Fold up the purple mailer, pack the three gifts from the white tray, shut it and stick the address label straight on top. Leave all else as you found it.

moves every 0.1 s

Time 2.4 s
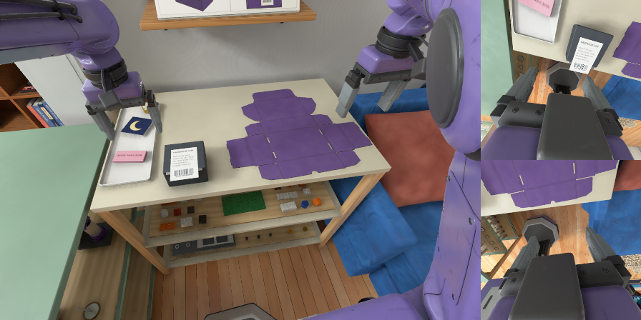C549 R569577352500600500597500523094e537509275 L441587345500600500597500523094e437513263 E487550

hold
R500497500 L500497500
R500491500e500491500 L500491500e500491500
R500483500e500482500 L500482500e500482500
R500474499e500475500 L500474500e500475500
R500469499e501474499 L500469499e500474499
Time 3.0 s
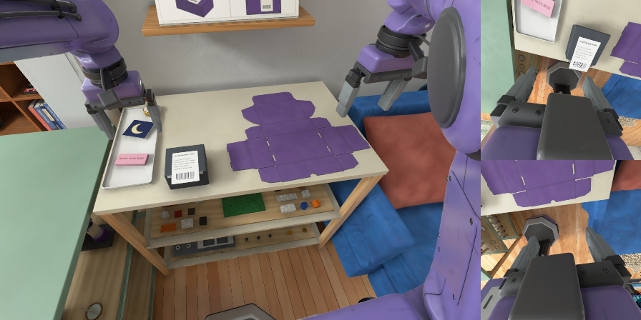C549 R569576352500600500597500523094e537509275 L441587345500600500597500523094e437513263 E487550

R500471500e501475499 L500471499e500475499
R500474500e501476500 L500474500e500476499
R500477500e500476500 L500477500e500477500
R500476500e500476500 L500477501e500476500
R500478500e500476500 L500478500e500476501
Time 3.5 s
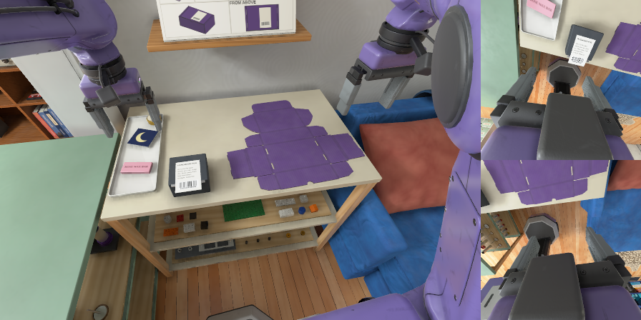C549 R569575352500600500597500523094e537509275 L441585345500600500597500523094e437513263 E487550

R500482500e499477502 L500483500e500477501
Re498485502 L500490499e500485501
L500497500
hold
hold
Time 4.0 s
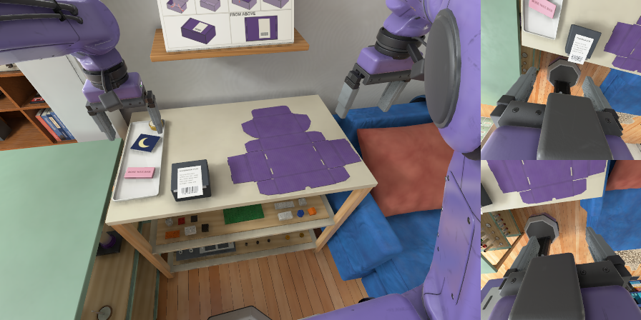C549 R569577352500600500597500523094e537510276 L441587345500600500597500523094e437513263 E487550

hold
hold
L499500499
L497505497499501501500
L493513493496504502500e491503503
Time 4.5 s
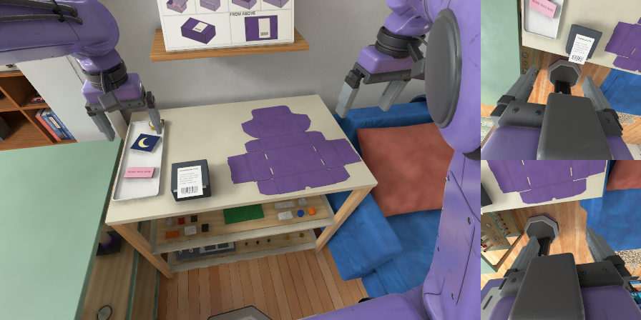C549 R569577352500600500597500523094e537509276 L441588345499600499598501522094e437513263 E487550

L489523487494507503500e483505505
L484533482491511504500e475508507
L480541477490515505500e470511508
L478546473489520506500e465515509
L479549471489524506500e460519509
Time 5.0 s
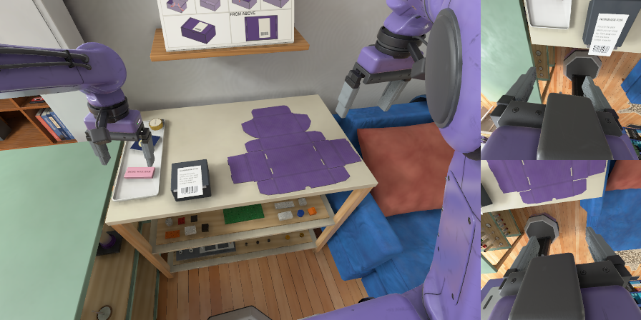C549 R569577352500600500597500523094e537509275 L433605335490598486599510499094e426517266 E487550

L480550471491527505500e456523508
L482549472493530504500e453527506
L485546476496533504500e451531502
L489542482500534503500e452535499
L494536488504534502500e453537495
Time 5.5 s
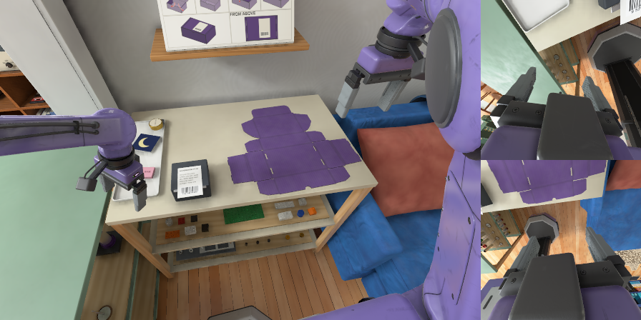C549 R569577352500600500597500523094e537509276 L426625324477596485588514455094e404530269 E487550

L498529495509533501500e455537490
L501521500512531501500e459537487
L503514505515528501500e463536484
L504507507516525501500e467534482
L504500509517521501500e472530481
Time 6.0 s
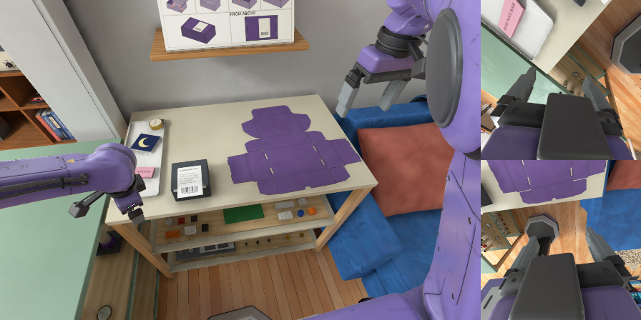C549 R569577352500600500597500523094e537510276 L427635325475595519554529421094e386547263 E487550

L503495509516517501500e477525481
L502493509515513501500e482521482
L502493507512510501500e486517485
L502494505509507501500e490513489
L501495503
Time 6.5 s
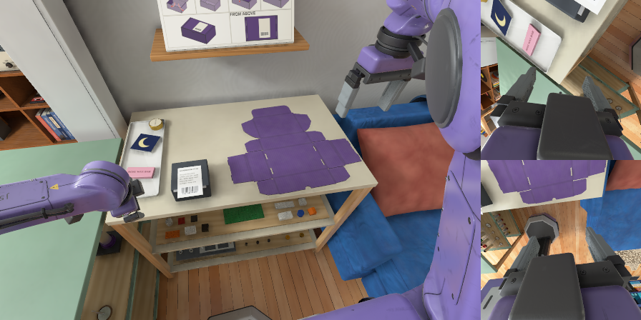C549 R569577352500600500597500523094e537510276 L428632328479589541539546420094e378557255 E487550

hold
L500499501501500500500
L500500500
hold
hold
hold
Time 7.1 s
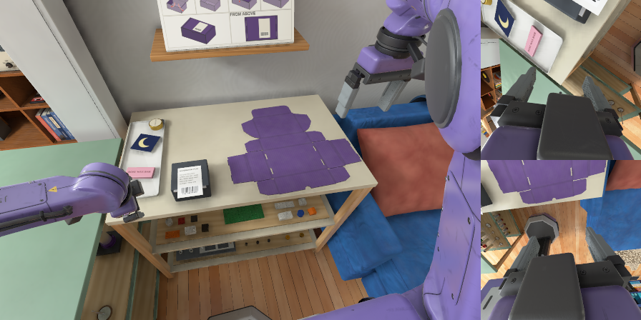C549 R569577352500600500597500523094e537509276 L428632328479588542539547421094e377557255 E487550

R501502499499500499500
R504507499498499498500e502500502
R506513498497498495500e504500504
R509520498496496493500e506500506
R512526498494495490500e507501508
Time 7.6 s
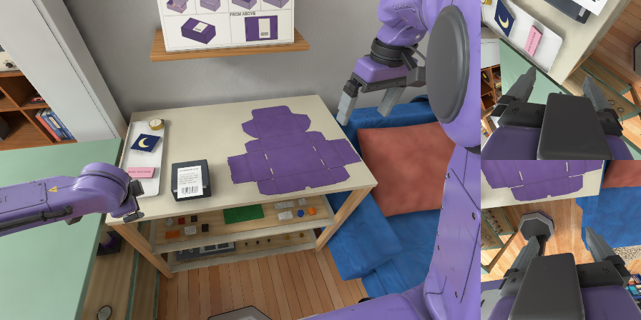C549 R571581352506600497597495526094e538510277 L428632328479588542539547421094e377557255 E487550

R514531498493492488500e509502511
R515535499493489486500e511503513
R515538501494486485500e512503514
R513539504495482485500e513504515
R510540508496478485500e514504516
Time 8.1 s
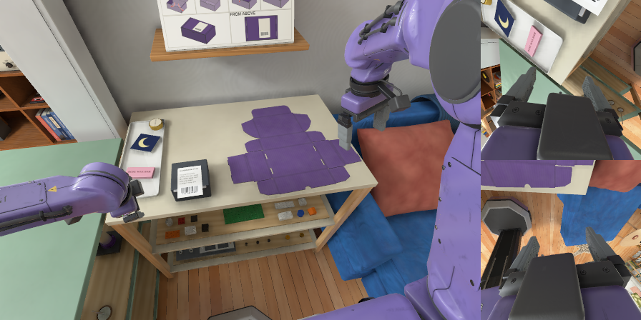C549 R578599352531595490585477547094e543511283 L428632328479588542539547421094e377557254 E487550

R504541512497474486500e515506517
R497541517499470488500e516506517
R487541521500466492500e516507517
R476541524502463495500e517507517
R464540524503462499500e517508516
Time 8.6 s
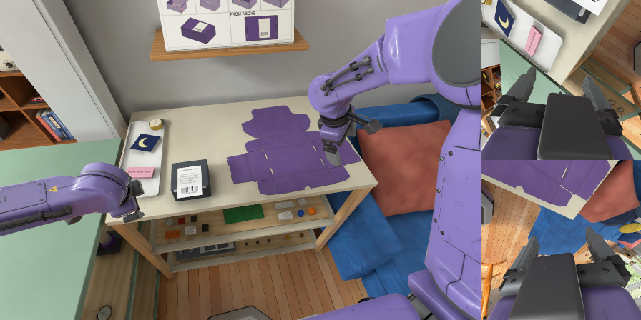C549 R575616360546589506552468579094e550514291 L428632328479588542539547421094e377557254 E487550

R453538523504461502500e518509515
R443534520505460506500e517509514
R435530515505461509500e517508513
R430524509505462512500e517508512
R429519503505465513500e516508510
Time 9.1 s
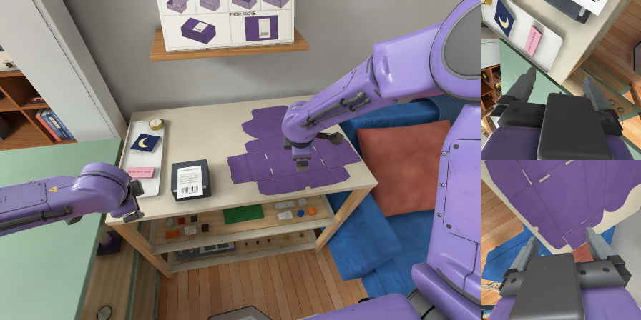C549 R549632368524590535500464593094e558518298 L428632328479588542539547421094e377557254 E487550

R431513497504467513500e515508509
R436508493504471513500e513507508
R443504490503475512500e512506507
R453502489502479511500e510506505
R463499490501484508500e509505504
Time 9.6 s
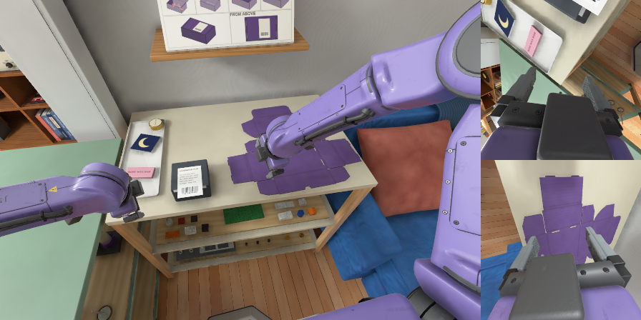C549 R519636364487589543466455583094e563522302 L428632328479588542539547421094e377557255 E487550

R474499492501489506500e507503503
R486499495501494504500e504502502
R494500498e502501501
Re501500500
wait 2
B500500499
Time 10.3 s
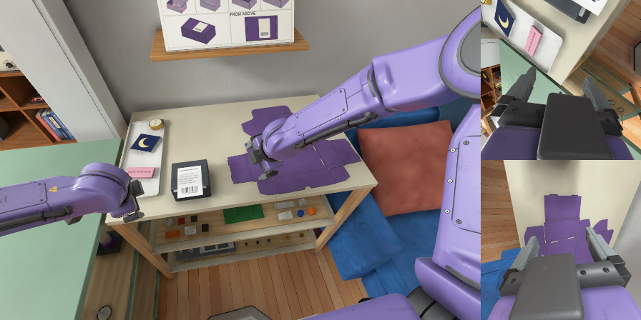C549 R514635363479588542462453579094e565523303 L428632328479588542539547421094e377557255 E487550

B500500494
B500500484
B500500473
R502500500 L502500501 B500500463
B500500454
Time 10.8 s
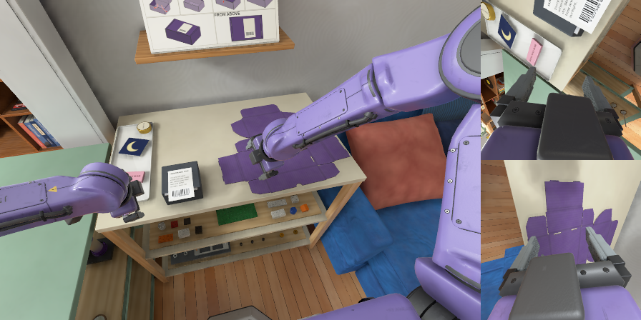C549 R514635363480588542462453579094e565523303 L428632328479588542539547421094e377557255 E487550

B500500446
R501500500 B500500439
L500499500500501500500 B500500432
L501499500 B500500427
R501500499 B500500422
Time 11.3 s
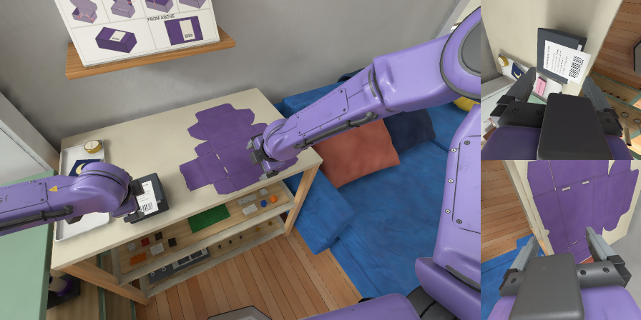C549 R514635363480588542462453579094e565523303 L428632328480588542539547421094e377557255 E487550

L501500500 B500500419
B500500417
R501499500 B500500417
B500500418
B500500419
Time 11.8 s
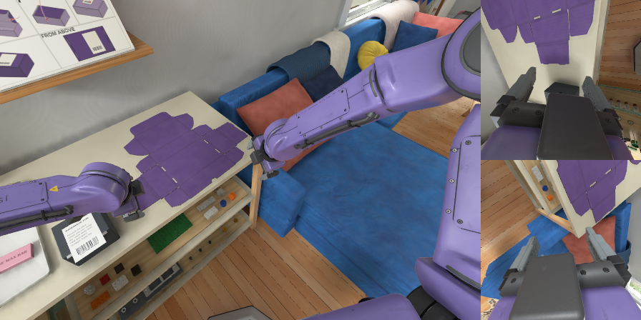C549 R514635363479588542462453579094e568522301 L428632328480588542538547420094e378557259 E487550

B500500423
B500500427
B500500433
B500500440
R499500500 B500500448
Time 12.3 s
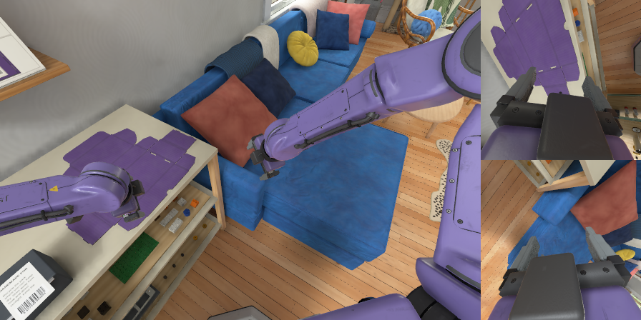C549 R514635363479588542462453579094e565522303 L428632328480588542538547420094e377557255 E487550

B500500456
L499500499 B500500465
R499500499 B500500475
B500500485
R498500500 L498500499500499500500 B501500495
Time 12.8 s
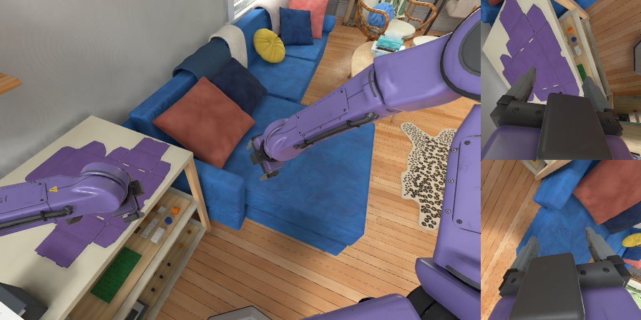C549 R514635363479588542462453579094e565522303 L428632328480588542538547420094e377557255 E487550

B508500500
L499500500 B519500501
R499501502 B532500500
B543500500
B553500500
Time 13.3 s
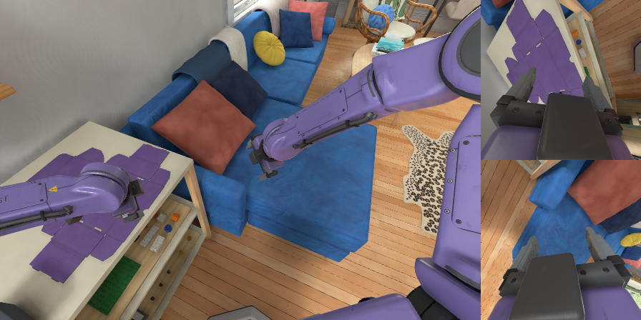C549 R514635363479588543462453579094e564523304 L428632329479588542539547421094e377557255 E487550

B560500500
B564500500
B566500500
B566500500
B564500500
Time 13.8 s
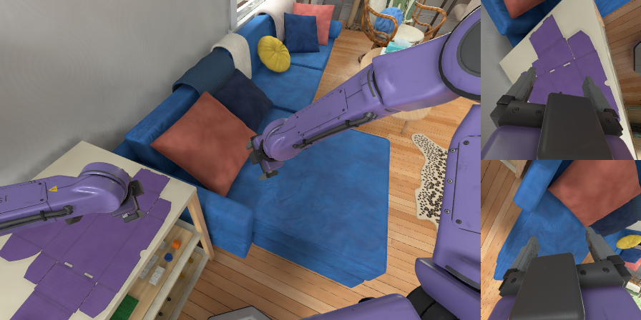C549 R514635363479588542462453579094e564523306 L428632328479588542539547421094e377557258 E487550

B558500501
B551500501
B541500500
B531500500
B518500500
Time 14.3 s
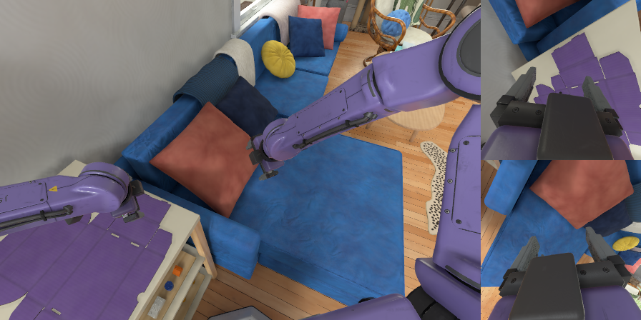C550 R514636362480588542462453580094e565522302 L428632328479588542539547421094e378557254 E487550

B507500501
B501500508
B499500519
B499500533
R498501501 L498501500 B500500544
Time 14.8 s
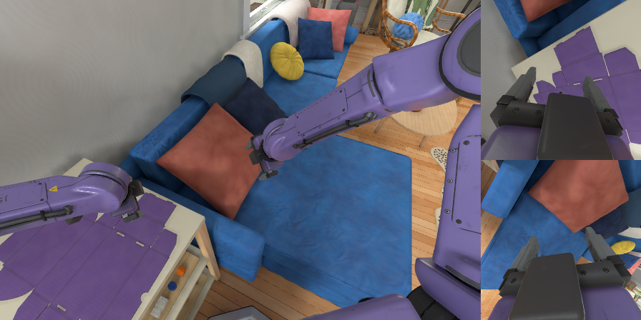C549 R513635363479588542462453579094e564523303 L428632328479588542539547421094e377557255 E487550

B501500555
R498500500500499500500 B500500563
R499499499 B500500570
L500499498 B500500575
B500500579
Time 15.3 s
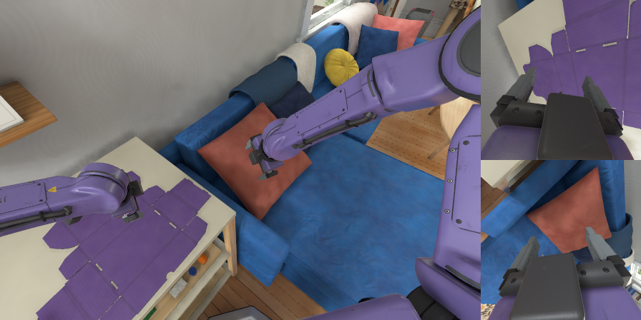C549 R513635363479588542461453579094e565523303 L428632328479588542539547421094e377557254 E487550

R499500500 L499500500 B500500580
B500500579
B500500576
B500500572
B500500565
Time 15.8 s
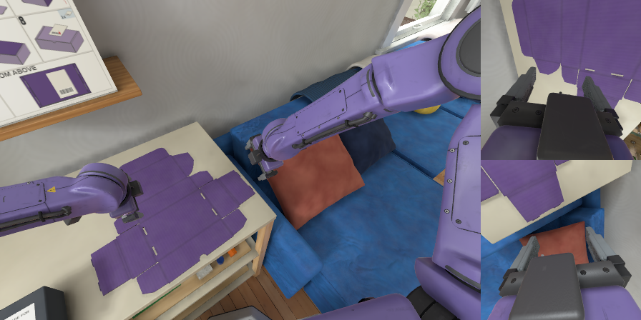C549 R513635363479588542461453579094e565523303 L427632328479588542539547421094e377557254 E487550

R501500500 B500500556
L501500500 B500500546
R502500500 B500500535
B500500524
L502500501 B500500511
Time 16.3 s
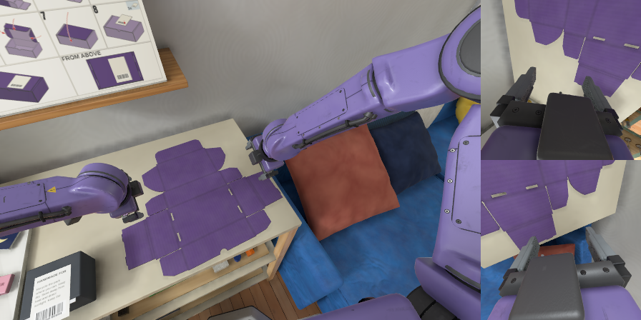C549 R513635363479588542461453579094e565523303 L428632328479588542539547421094e377557253 E487550

R502500500
hold
hold
hold
hold
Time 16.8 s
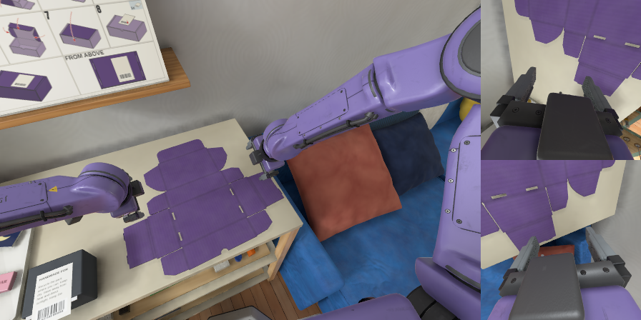C549 R514636363479588542461453579094e565523303 L428632328479588542539547421094e377557255 E487550

E504504
E516516
E528528
E529530
hold
